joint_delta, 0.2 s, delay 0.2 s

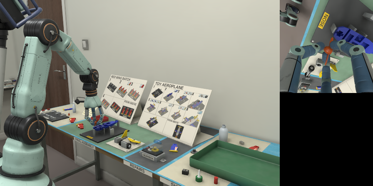R joints -15 -1 123 -7 43 22, 349 89 96, 7 -1 -100, 100 -4 7, 15, tips 0 -13 146, 15 9 146, -14 8 146. Torso joints 149. Base. Camera -391 -948 518, 71 67 -21, 69 -73 -2

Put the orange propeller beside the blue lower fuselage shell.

R455535513480448568486t500503498i497499499m506498497 B500500500
